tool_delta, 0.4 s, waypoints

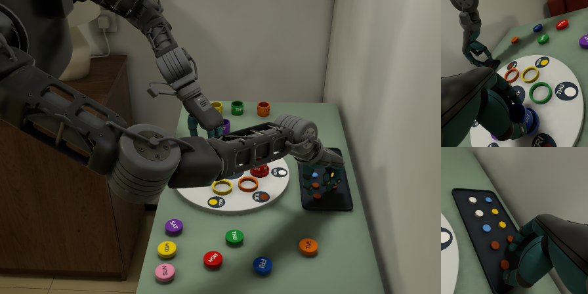R 223 757 916, 0 100 0, 85 1 52, 34, tips 15 22 124, 23 71 125, 6 71 126, -10 40 66. L -49 734 1050, 1 100 0, -78 1 63, 31, tips 15 -21 125, 24 -67 126, 6 -67 125, -10 -43 57. Base. Camera 799, -1 57 82, 100 1 0

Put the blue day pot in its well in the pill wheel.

R500500500500500500501t500500500i500500500m500500500r500500500 L500500513500500500485t502484497i499510498m500506498r500500499 B500500500
